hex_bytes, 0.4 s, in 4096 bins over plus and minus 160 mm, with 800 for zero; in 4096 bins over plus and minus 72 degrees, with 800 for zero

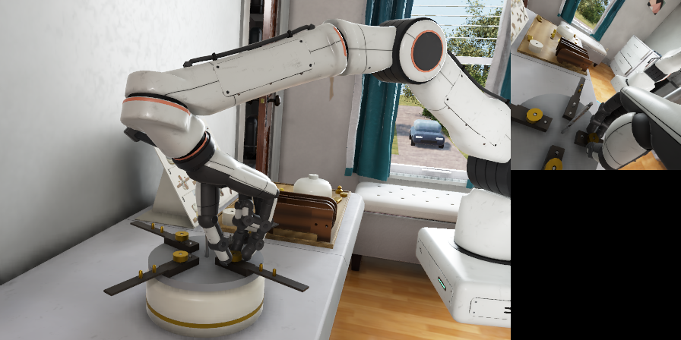R -22 305 710, 6 100 4, 76 -7 65, 14, tips 18 49 176, 33 83 177, 9 86 177, -14 59 80, -31 59 73. Base. Camera 432, 1 23 97, 100 -5 0

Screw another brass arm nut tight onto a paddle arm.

7FC7FD7F67FD7FC893FFF8178047FC7FF7FB80C7FC7EE7F88008008007FA80C7F9800800800
